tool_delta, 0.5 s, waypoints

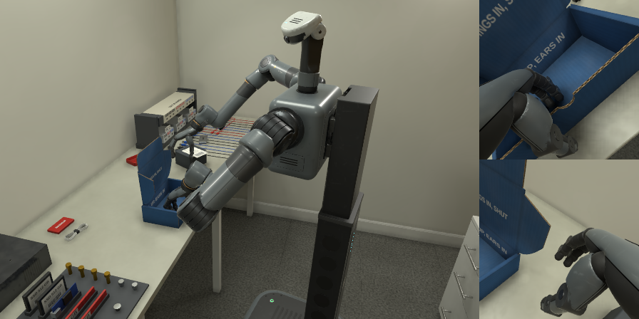R -246 727 1492, -3 95 -31, -100 -4 -2, 61, tips 17 8 124, 27 86 124, 6 86 125, -16 87 121. L -208 842 1218, 11 99 -4, 92 -11 -39, 62, tips 17 -7 123, 27 -85 125, 6 -85 124, -16 -87 121. Base. Camera 865, 1 45 90, 100 -2 0

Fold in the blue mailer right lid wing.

R511523527495524524499t500500500i500500500m500500500r500500500 L500499517500500500502t500499500i500499500m500498500r500500500 B500500500
